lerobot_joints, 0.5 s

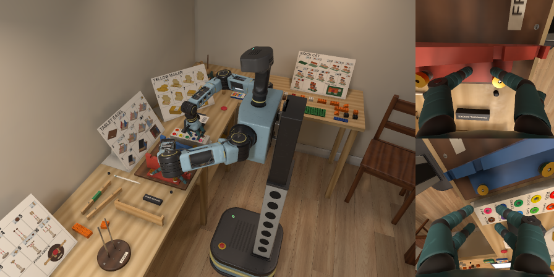R joints 83 30 -97 105 82 -96 93, 408 -121 121, -8 -24 -97, 95 -30 0, 36, tips 19 -26 131, 19 26 131, -19 26 131, -19 -26 131. L joints 89 44 -117 106 81 -63 66, 435 174 47, 1 0 -100, -100 -2 -1, 28, tips 19 16 129, 19 -28 131, -19 -92 115, -19 92 115. Torso joints 712. Base. Camera -122 1133 1212, 27 -73 -64, -93 -35 1
{"right_j1.pos": 82.6, "right_j2.pos": 30.2, "right_j3.pos": -96.7, "right_j4.pos": 104.7, "right_j5.pos": 81.9, "right_j6.pos": -96.4, "right_j7.pos": 93.2, "right_grip.pos": 32, "right_thumb_x.pos": 18.6, "right_thumb_y.pos": -26.2, "right_thumb_z.pos": 131.1, "right_index_x.pos": 18.6, "right_index_y.pos": 26.2, "right_index_z.pos": 130.9, "right_middle_x.pos": -18.6, "right_middle_y.pos": 25.9, "right_middle_z.pos": 130.9, "right_ring_x.pos": -18.6, "right_ring_y.pos": -26.2, "right_ring_z.pos": 131.4, "left_j1.pos": 89.5, "left_j2.pos": 44.1, "left_j3.pos": -116.9, "left_j4.pos": 106.3, "left_j5.pos": 80.6, "left_j6.pos": -63.4, "left_j7.pos": 65.5, "left_grip.pos": 25, "left_thumb_x.pos": 19.3, "left_thumb_y.pos": 16.4, "left_thumb_z.pos": 128.7, "left_index_x.pos": 18.6, "left_index_y.pos": -28.0, "left_index_z.pos": 131.3, "left_middle_x.pos": -18.6, "left_middle_y.pos": -92.3, "left_middle_z.pos": 115.2, "left_ring_x.pos": -18.6, "left_ring_y.pos": 92.2, "left_ring_z.pos": 115.2, "t1.pos": 712.3, "forward.pos": 0.0, "left.pos": 0.0, "turn_left.pos": 0.0}

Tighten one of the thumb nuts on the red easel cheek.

{"right_j1.pos": 82.7, "right_j2.pos": 29.8, "right_j3.pos": -96.7, "right_j4.pos": 105.0, "right_j5.pos": 81.9, "right_j6.pos": -96.7, "right_j7.pos": 93.9, "right_grip.pos": 33, "right_thumb_x.pos": 18.6, "right_thumb_y.pos": -26.7, "right_thumb_z.pos": 131.1, "right_index_x.pos": 18.6, "right_index_y.pos": 26.4, "right_index_z.pos": 131.6, "right_middle_x.pos": -18.6, "right_middle_y.pos": 25.7, "right_middle_z.pos": 130.9, "right_ring_x.pos": -18.6, "right_ring_y.pos": -25.9, "right_ring_z.pos": 131.3, "left_j1.pos": 89.7, "left_j2.pos": 46.8, "left_j3.pos": -117.5, "left_j4.pos": 108.8, "left_j5.pos": 79.4, "left_j6.pos": -63.3, "left_j7.pos": 65.4, "left_grip.pos": 36, "left_thumb_x.pos": 18.2, "left_thumb_y.pos": 27.8, "left_thumb_z.pos": 131.2, "left_index_x.pos": 18.6, "left_index_y.pos": -28.0, "left_index_z.pos": 131.3, "left_middle_x.pos": -18.6, "left_middle_y.pos": -92.1, "left_middle_z.pos": 114.4, "left_ring_x.pos": -18.6, "left_ring_y.pos": 92.1, "left_ring_z.pos": 115.3, "t1.pos": 712.3, "forward.pos": 0.1, "left.pos": -0.2, "turn_left.pos": 0.0}
